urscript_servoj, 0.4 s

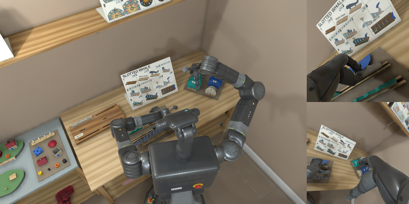R joints 113 38 -59 107 84 -114 64, 409 -158 516, 0 0 -100, 100 0 0, 96, tips 15 -12 123, 21 106 124, 4 106 125, -13 107 122, -28 104 102. L joints 67 17 -91 93 25 -92 102, 508 47 64, 8 3 -100, -92 -39 -9, 1, tips 15 -38 124, 24 -53 126, 6 -54 125, -10 -40 61, -21 -39 56. Torso joints 323. Base. Camera -367 140 1360, 62 -5 -79, -14 -99 -4
servoj([1.9725, 0.6677, -1.0332, 1.8593, 1.4642, -1.9814, 1.1142]) # right
rq_move(0) # right
set_thumb([0.015, -0.012, 0.123]) # right
set_index([0.021, 0.106, 0.124]) # right
set_middle([0.004, 0.106, 0.125]) # right
set_ring([-0.013, 0.107, 0.122]) # right
set_little([-0.028, 0.104, 0.102]) # right
servoj([1.1626, 0.3046, -1.5820, 1.6298, 0.4294, -1.6090, 1.7854]) # left
rq_move(252) # left
set_thumb([0.015, -0.038, 0.124]) # left
set_index([0.024, -0.053, 0.126]) # left
set_middle([0.006, -0.054, 0.125]) # left
set_ring([-0.010, -0.040, 0.061]) # left
set_little([-0.021, -0.039, 0.056]) # left
set_torso([0.323])
set_base([0.000, 0.000, 0.0000])

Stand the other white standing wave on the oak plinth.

servoj([1.9717, 0.6683, -1.0336, 1.8603, 1.4637, -1.9808, 1.1148]) # right
servoj([1.2536, 0.5228, -1.5399, 1.7192, 0.4972, -1.5530, 1.6552]) # left
rq_move(254) # left
set_thumb([0.017, -0.053, 0.118]) # left
set_index([0.022, -0.045, 0.123]) # left
set_middle([0.006, -0.048, 0.122]) # left
set_ring([-0.010, -0.040, 0.058]) # left
set_little([-0.021, -0.040, 0.053]) # left
